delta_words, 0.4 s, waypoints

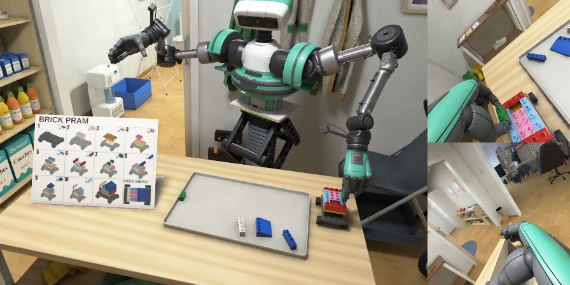R -299 296 1169, 6 34 -94, -100 3 -5, 96, tips 15 -12 123, 21 106 124, 4 106 125, -13 107 122, -28 104 102. L 420 624 817, 1 100 -1, 24 0 97, 13, tips 15 -28 124, 15 -68 125, 7 -45 63, -10 -43 55, -22 -42 50. Camera 732, 1 48 88, 100 -2 0

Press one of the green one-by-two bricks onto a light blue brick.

R right 0 L down 6 close 13t503469488i506531487m500500500r500500500l501501501
